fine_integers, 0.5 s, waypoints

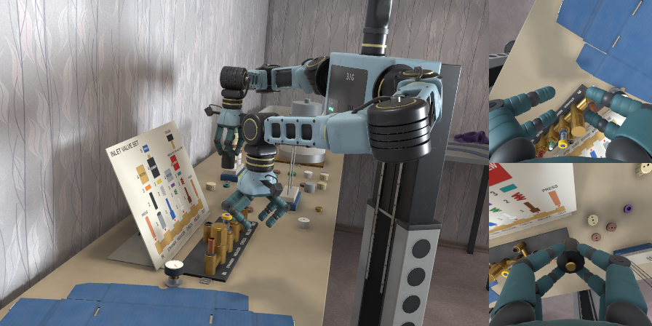R 348 -253 1016, 0 0 -100, -68 -73 0, 16, tips 20 -15 129, 19 17 130, -19 15 129, -19 -15 129. L 391 179 951, 0 0 -100, 99 17 0, 36, tips 19 26 111, 19 -26 111, -19 -26 110, -19 26 110. Base. Camera 696 1096 1348, -27 -93 -25, -96 27 7
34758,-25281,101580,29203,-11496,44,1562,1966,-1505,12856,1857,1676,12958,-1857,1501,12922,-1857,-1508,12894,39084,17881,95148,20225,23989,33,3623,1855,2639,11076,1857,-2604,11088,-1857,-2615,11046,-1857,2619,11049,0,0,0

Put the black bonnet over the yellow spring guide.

36113,-12312,100177,31374,2138,24,66,1844,895,11561,1857,-2464,10008,-1757,-2293,10225,-1807,2352,10241,39090,17908,95134,20222,23986,22,3611,1855,2641,11070,1857,-2584,11077,-1857,-2562,11090,-1857,2566,11094,-2,-2,1
